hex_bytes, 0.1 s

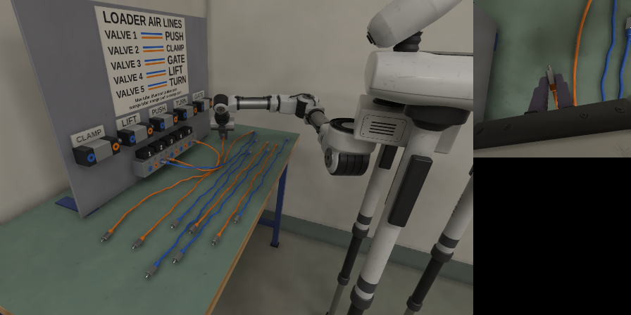R -54 452 1160, 3 87 50, 100 -1 -5, 14. Base. Camera 503, 1 44 90, 100 -2 0

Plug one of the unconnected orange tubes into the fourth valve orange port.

7DA7C576587680A728FFF800800800
